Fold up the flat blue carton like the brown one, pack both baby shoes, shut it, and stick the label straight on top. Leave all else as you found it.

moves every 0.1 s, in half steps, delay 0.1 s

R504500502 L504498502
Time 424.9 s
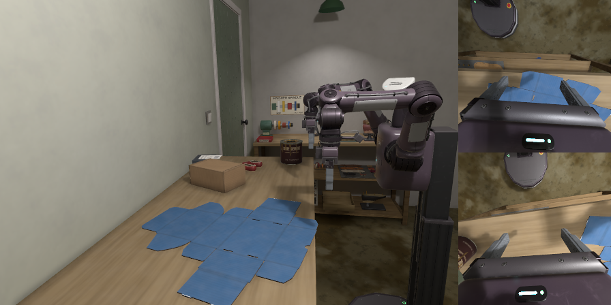C514 R594584601500600500469500405110e665523635 L578591488500600500469500405110e654525494

R504496502 L504494502
R504488502e497492494 L502486502e494490501
R504478502e496478496 L502476502e494478499
R504468502e496468498 L504466502e494468499
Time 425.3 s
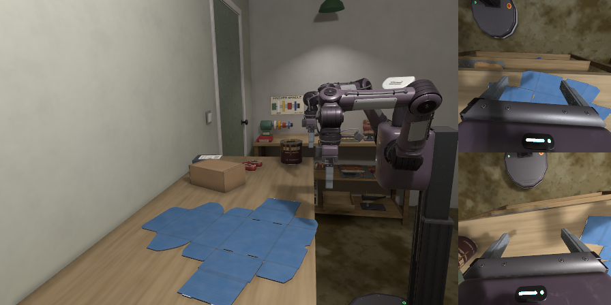C514 R594582601500600500469500405110e665522635 L578589488500600500469500405110e654524494

R504458502e497464494 L504458502e494460503
R504448502e499460486 L504450502e493456507
R504448502e501460486 L504448502e493456507
R504452502e499460488 L502450502e492458505
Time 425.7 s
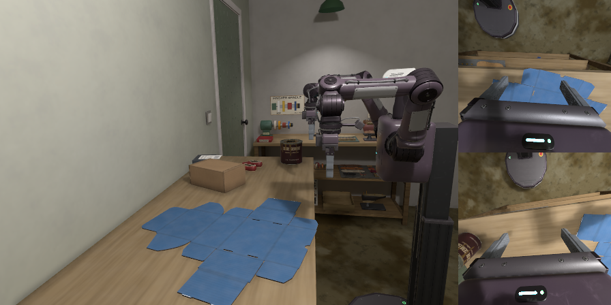C514 R594571600500600500469500405110e666510634 L578578488500600500469500405110e654512495

R502456504e497462492 L502456502e492458503
R502458504e496462496 L504458502e494460503
R504458502e495462494 L504458502e494460501
R504458502e497462494 L504456502e494460501
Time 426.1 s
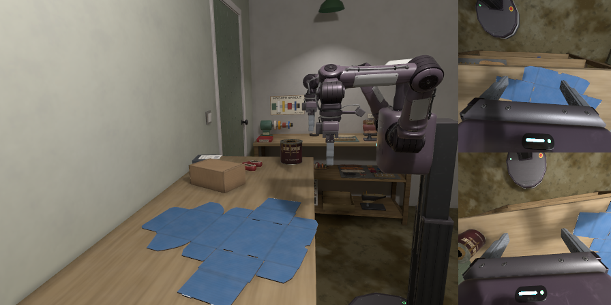C514 R594562601500600500469500405110e666504634 L578569488500600500469500405110e654505495

R504462502e496462496 L504458502e494462501
R504462502e496464496 L504460502e494462501
R504458502e495464494 L502458502e492460501
R504458502e495462494 L502458502e494460501
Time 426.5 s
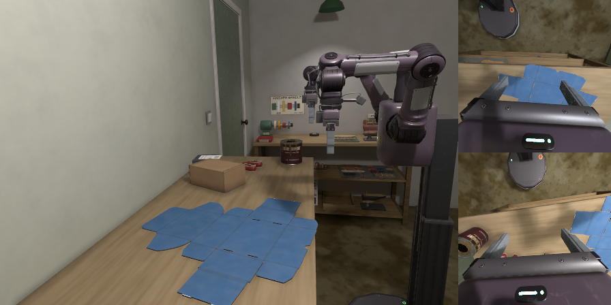C514 R594553601500600500469500405110e666494634 L578560488500600500469500405110e654496495

R504458502e497462494 L504458504e494460501
R504458504e497462494 L504456504e494460503
R504460504e495462494 L504456502e494460501
R504460502e495462494 L504458502e492460501
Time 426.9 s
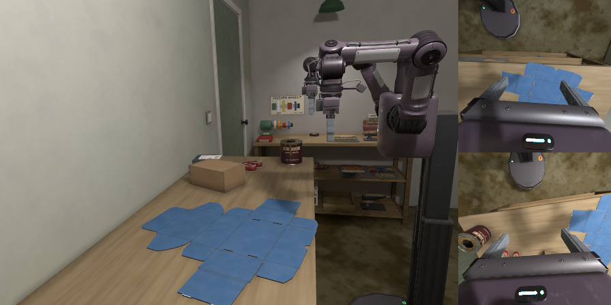C514 R594543601500600500469500405110e666483634 L578550488500600500469500405110e654485495

R504458502e495462494 L504458502e492460501
R504464502e494464499 L504464502e494462499
R504474502e491468507 L502472502e495468492
R504484502e492482503 L502484502e493482495
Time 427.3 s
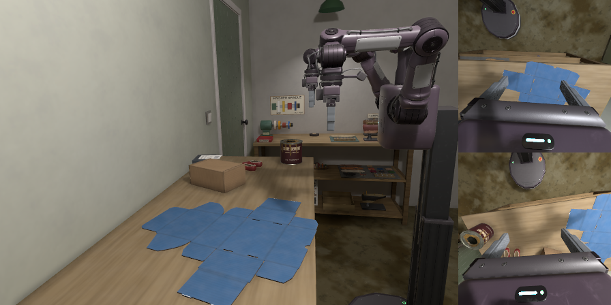C514 R594535601500600500469500405110e665474635 L578542488500600500469500405110e654476494

hold
hold
L504496502
hold
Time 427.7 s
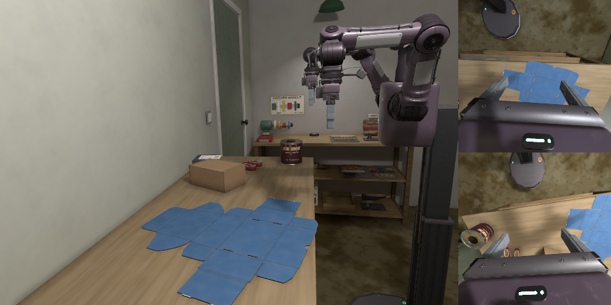C514 R594535600500600500469500405110e665473635 L578542488500600500469500405110e654475494

hold
R506500503
B500503500
B500507499
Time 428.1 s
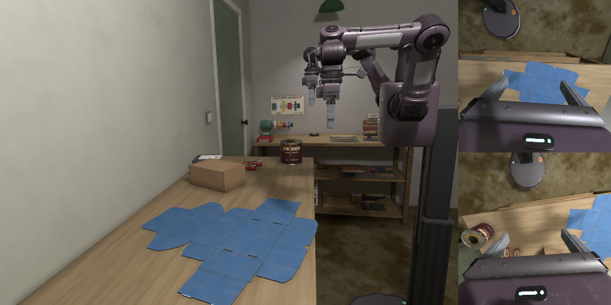C514 R594535601500600500469500405110e665473635 L578542488500600500469500405110e654475493

B501511498
B501514498
B502518498
B502522497
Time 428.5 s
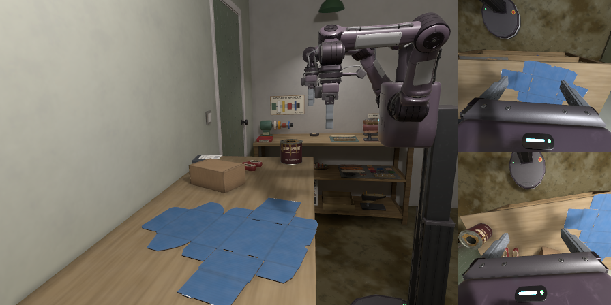C514 R592535595500600500468500405110e663473629 L575542483500600500468500405110e651475488

B502525497
B502528496
B502531496
B503534496
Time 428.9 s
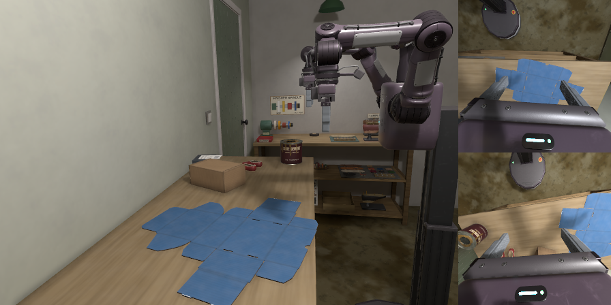C514 R587535585500600500467500406110e659473618 L569542473500600500467500406110e645475477

B503537495
B503540495
B503543494
B504545494
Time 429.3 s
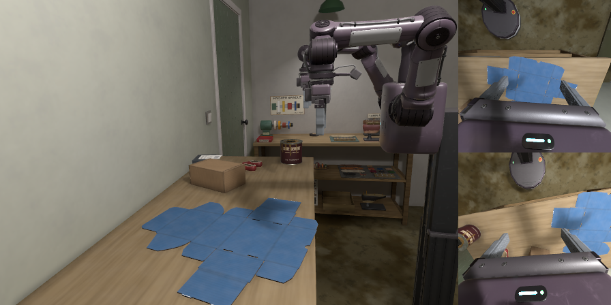C514 R581535573500600500466500406110e654473607 L562542461500600500466500406110e639475466

B504547494
B504549494
B504551493
B504552493
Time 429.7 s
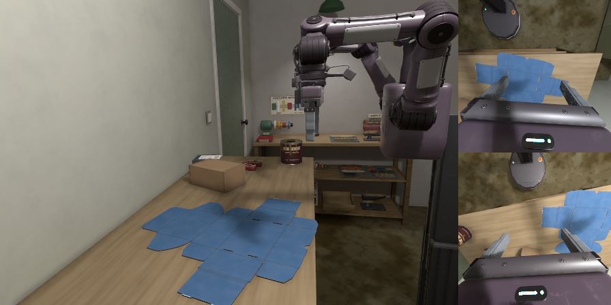C514 R571535553500600500464500407110e644473584 L549542441500600500464500407110e626475443

L504498502 B504553493
B504554493
B504555493
B505555493
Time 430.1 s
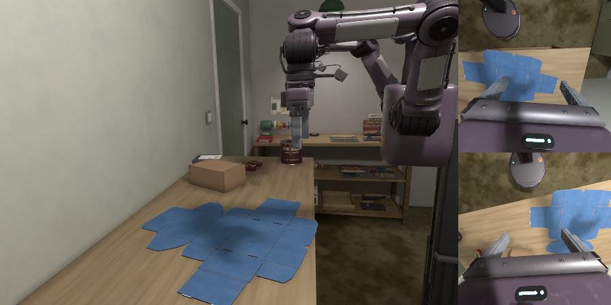C514 R561535533500600500462500408110e635473562 L537542422500600500462500408110e613475422

B505555493
B505554493
B504554492
B504554492
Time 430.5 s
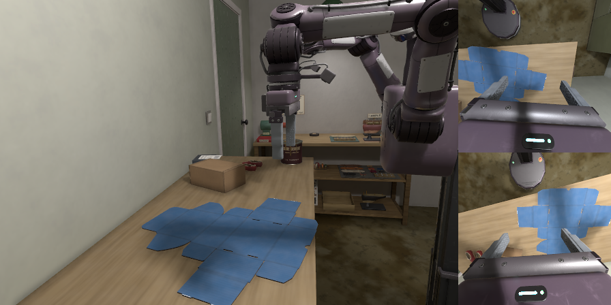C514 R550535514500600500460500409110e625473542 L523542403500600500460500408110e600475402

B504553493
B504551494
B504550494
B504549494
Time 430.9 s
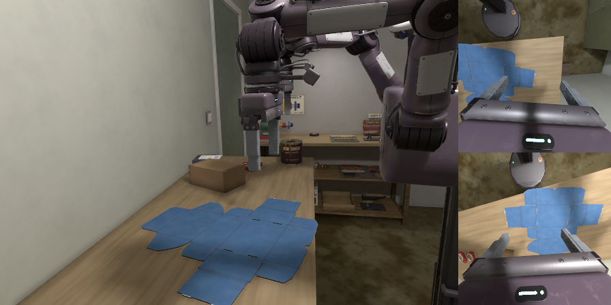C514 R540535495500600500458500409110e615473522 L511542386500600500458500409110e587475382

B504547494
B504544494
B504542494
B503540495
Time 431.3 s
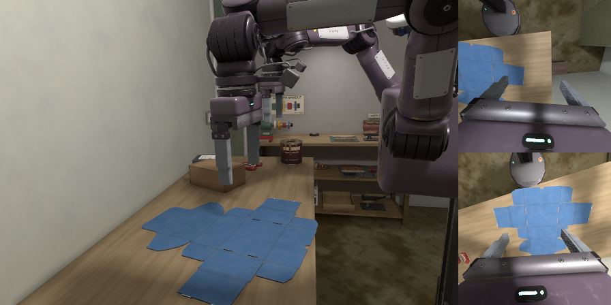C514 R530535480500600500456500410110e606473505 L499542371500600500456500410110e575475366

B502537495
B502533495
B503530496
B502528497
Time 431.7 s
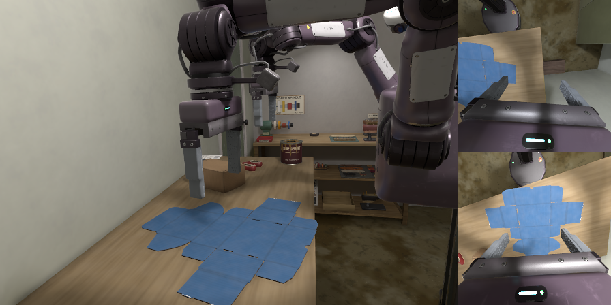C514 R523534468500600500455500411110e599473492 L490542359500600500455500411110e567475354

B502525497
B502521497
B502517497
B501513498
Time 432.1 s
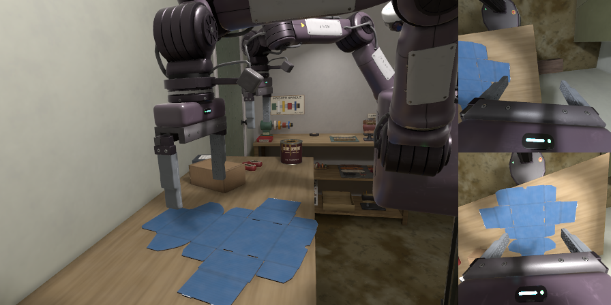C514 R518535461500600500454500411110e594473484 L484542352500600500454500411110e561475346

B500509499
B500506499
hold
hold
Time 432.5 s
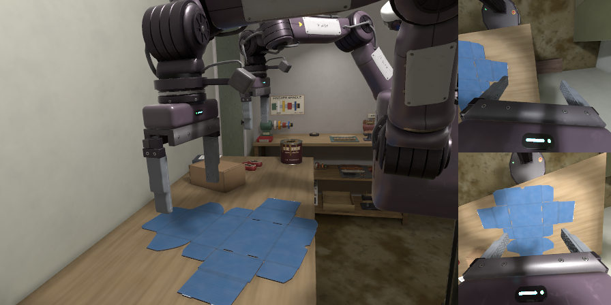C514 R517534459500600500454500411110e593473482 L483541351500600500454500411110e559475344

hold
hold
hold
hold
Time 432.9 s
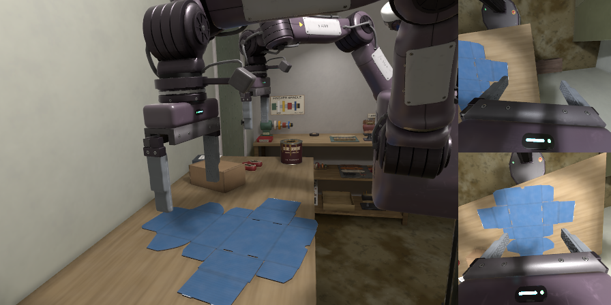C514 R517535459500600500454500411110e593473482 L483542351500600500454500411110e559475344

hold
hold
hold
hold
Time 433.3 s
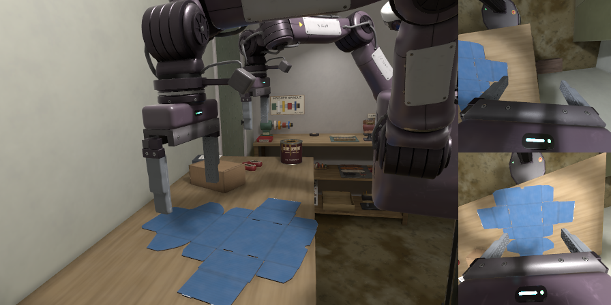C514 R517535459500600500454500411110e593473482 L483542351500600500454500411110e559475344

R513510505507472511460 L506524517508518517460e534526446
R523522508514444521460 L506548534514538537460e567562392
R530522503517436524460 L509552543515544547460e567586388
R530520503519436524460 L507550548511544547500
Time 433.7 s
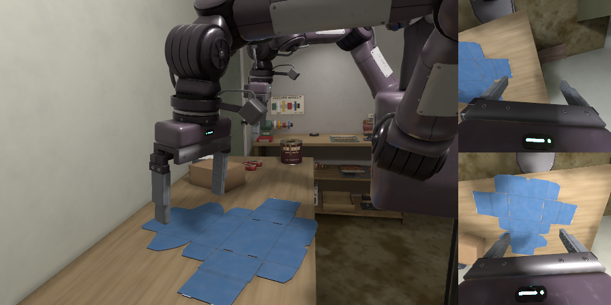C514 R519538460490599506479504402096e596471489 L482549355483598508438496421110e567482332

R525524505520436522460e525500550 L502552554505546546500
R519526510522436522460e522506552 L497554563501546546460
R518530514522438520460e516510555 L493556571497546545460
R522532514522438518460e519508550 L494556577491546543460
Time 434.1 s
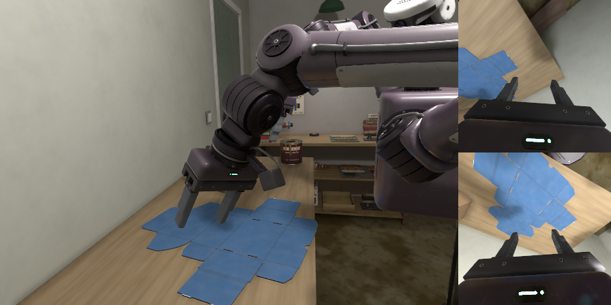C514 R525544461466593512531523408063e605471505 L482563370453585524419469450054e580503314

R527534511524438518460 L497554581486544542460
R531536511526438517460 L499554583482544538460
R534542515528438515466 L497552583479544532500
R532550521530436513500e512524553 L491552585477542529500
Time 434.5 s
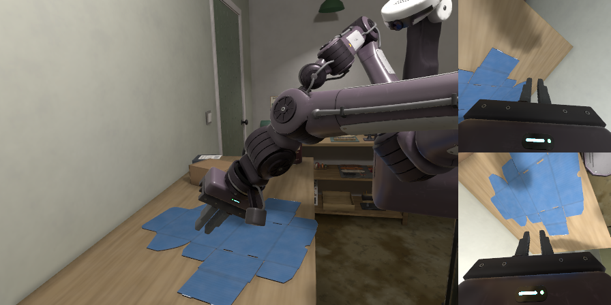C514 R531553464449585509565545439005e611473514 L481575389440573533421441485000e573509312

R529560529529436511500e506534560 L485550588472542523500
R526570539529438507500e512536559 L483548590470544521500
R525578550528440503500e514540559 L483546590468544518500
R526582556528444499500e515548561 L485540588465544516500
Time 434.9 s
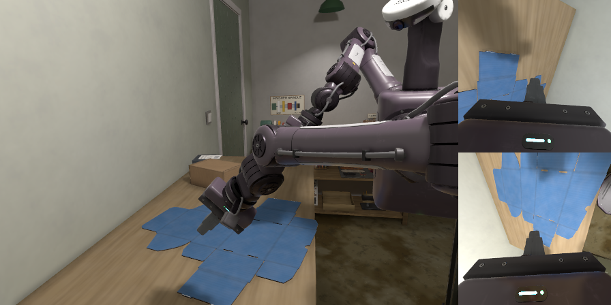C514 R535566470442581502580557482000e613478524 L478585406440570538431430520000e555519313

R521580562526450495500e515554561 L485536582465544514500
R511578569523454493500e513566563 L484534578463546512500
R500574578523458491500e510590573 L484532574463550512500
R489570588525460487500e507604570 L484530572461550510500
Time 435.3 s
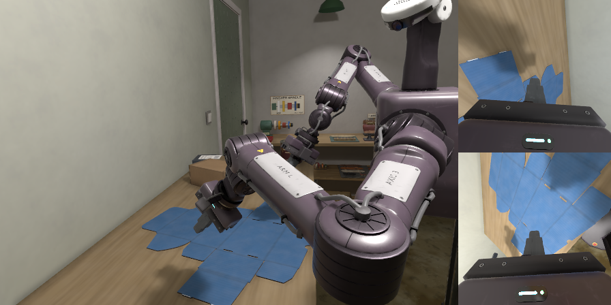C514 R538584485446584496581554523000e617491538 L473594424446575538452435559000e533551325

R480562595525462487500e505582546 L481526566461550508500e433530588
R468552596525464487500e499558526 L480520558460550506500e440488577
R460540595527466487500e483536510 L481516544460550506500e447470572
R454532593527466489500e470526503 L482516538462552504500e451462568
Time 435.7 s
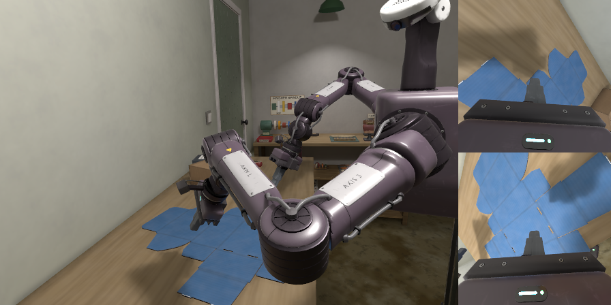C514 R532598506456590498575538554000e619509550 L468600438455583533485457589000e519558343

R445522592529466489500e457516494 L481512532462552502500e457452567
R441516593529468487500 L481510530462552502500e461446570
R437512593529468487500 L481510528464552502500e469444568
R437510591529466487500e433500473 L480510524466552502500e475442569
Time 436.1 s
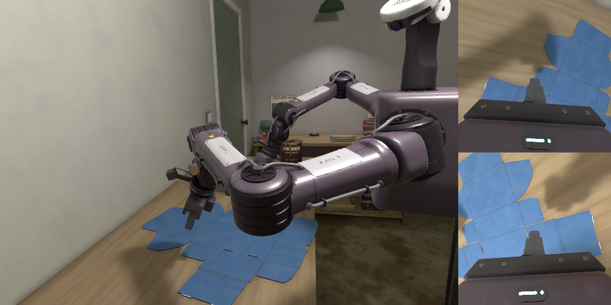C514 R517604530466594509559514580000e607511547 L463603446466592522529488595000e508544362

R451528570523474490500e442526482 L486534518476538501500e484454556
R471558545515484494500 L495564507486520499500e492482535
R486584522508490499500e461556496 L500586500e498516520
R498598504504496500500e470570501 L504596498500502500500e499536514
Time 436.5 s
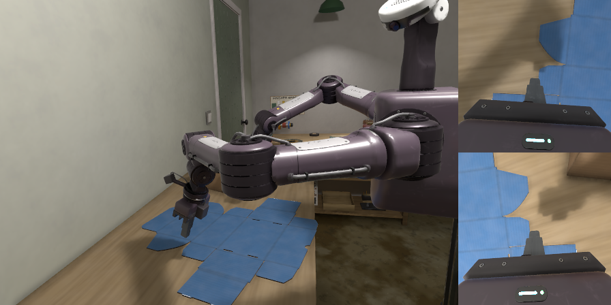C514 R509616542470594515547501588000e597519545 L460616449470594516547500588000e506540369

R504572496 L506568495
R502526496 L504524498
hold
hold
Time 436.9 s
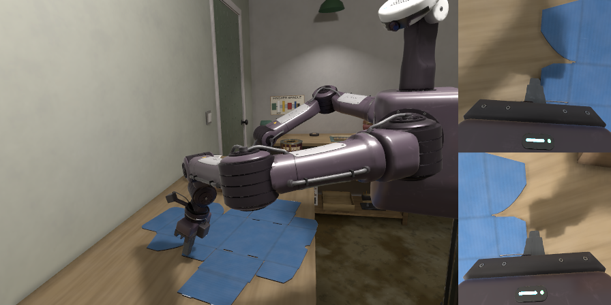C514 R509626542470594516546500589000e595525545 L460626449470594516547500588000e506543370

hold
hold
R502498500 L502498500
R504498498
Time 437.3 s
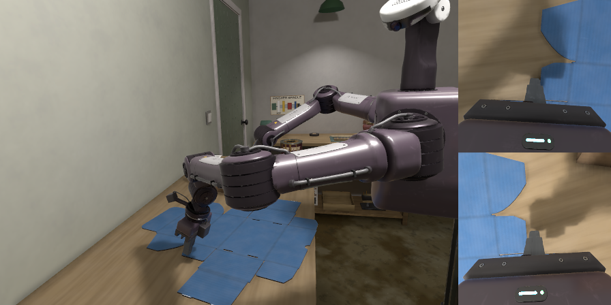C514 R509626542470594516546500589000e596525545 L460625449470594516547500588000e506543370

L504496500
hold
hold
hold
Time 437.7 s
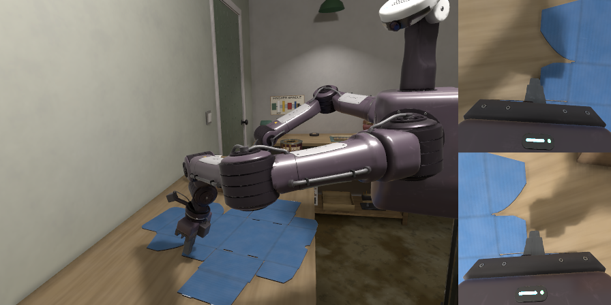C514 R509625542470594516546500589000e596525545 L460625449470594516547500588000e506543370

R502512498 L502514496
R502524496e490522497 L502526496
R502524496e492528499 L502526496
R502518498e496526500 L502520500
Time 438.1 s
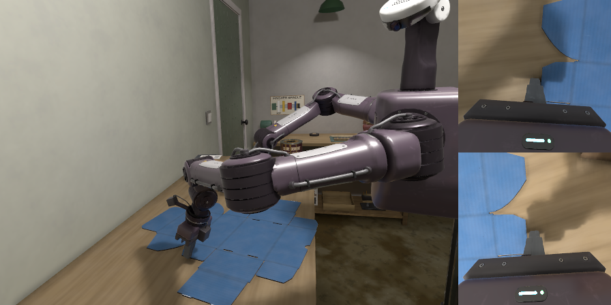C514 R509629541470594516546500589000e595527545 L460629449470594516547500588000e507545370

R502516498 L504516500
R502514500 L504512500
R502506498 L504508500
hold
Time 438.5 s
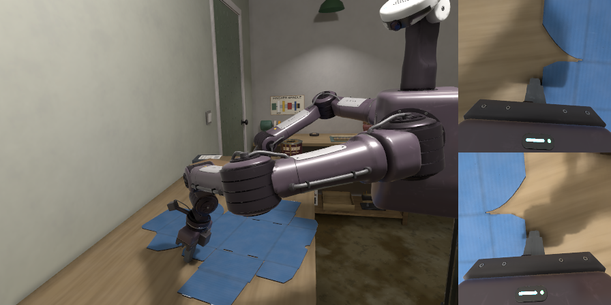C514 R509632541469594516547500588000e595531546 L460632449469594516547500588000e507546370

hold
R501504494 L504504504
R499502490 L507500507
R496500484 L509500513
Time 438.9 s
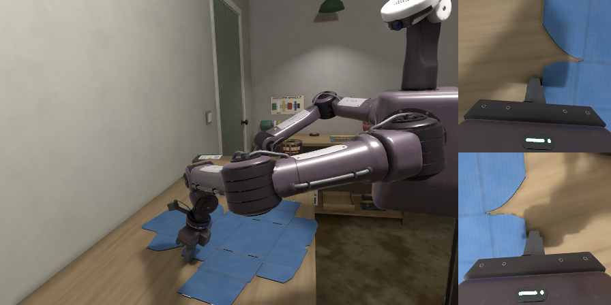C514 R509632541470594517547499588000e594531545 L460632449470594516547500589000e507546371

R494500479 L512500515
R494498485 L509498511
R497494488 L507492507
R497480488 L507480509
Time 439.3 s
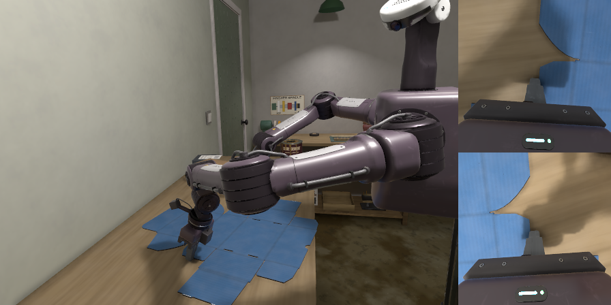C514 R508632539470594517547499588000e593531545 L461631451469594515546501589000e506546372

R497466486 L509466511
R496458482 L511458513
R496460482 L511460513
R502480498 L504480500
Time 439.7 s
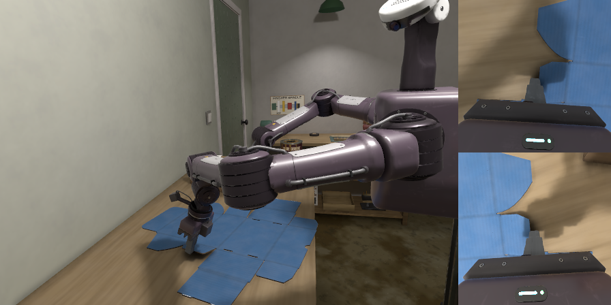C514 R508624538470594517547499588000e594527545 L462624452469594515546501589000e506543372

R510504515 L494504485
R512532517 L492532481
R507548507 L497548490
R499534494 L506534503
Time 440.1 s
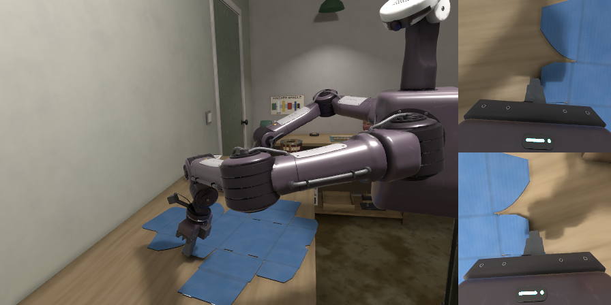C514 R509629540470594516547500589000e595529546 L461629449470594516547500588000e506544370

R492506483 L509508513
R496480482 L509498509
R496460482
R491450477
